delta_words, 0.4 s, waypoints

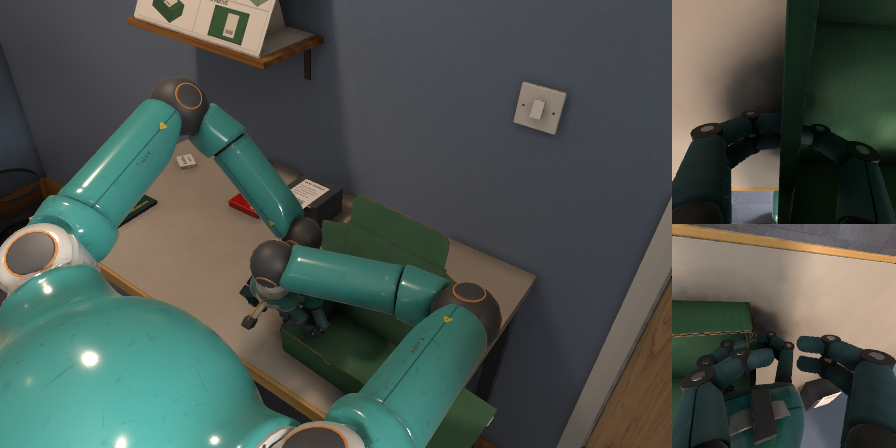R -99 790 762, -6 89 44, -86 -27 43, 22, tips 0 -19 128, 12 20 131, -12 20 130. L -47 859 777, 0 100 0, 77 0 -64, 4, tips 0 12 129, 12 -9 129, -12 -9 130. Base. Camera 871, 1 61 79, 100 -2 0

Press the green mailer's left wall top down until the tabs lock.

R right 3 down 12 away 1 tipaway 0 open 6t500494503i500500500m500501500 L down 2 tipaway 0 close 4t500486490i500510494m500511494 B500500500
